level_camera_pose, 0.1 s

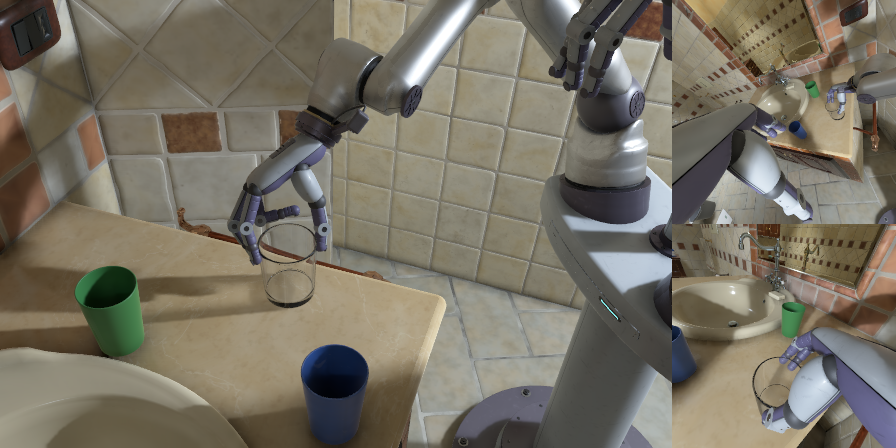R -62 613 667, 12 88 -45, -97 0 -25, 72, tips 17 6 137, 27 95 138, 5 94 138, -11 31 89. L 275 294 589, 0 100 0, 92 0 38, 106, tips 17 12 136, 28 -115 137, 5 -116 138, -18 -116 134. Camera 1592, 1 65 76, 100 -1 0
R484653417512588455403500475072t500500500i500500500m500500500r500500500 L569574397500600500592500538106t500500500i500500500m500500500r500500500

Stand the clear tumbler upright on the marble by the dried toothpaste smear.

R484653417512588455403500475057t500508500i500497500m500498499r500500498
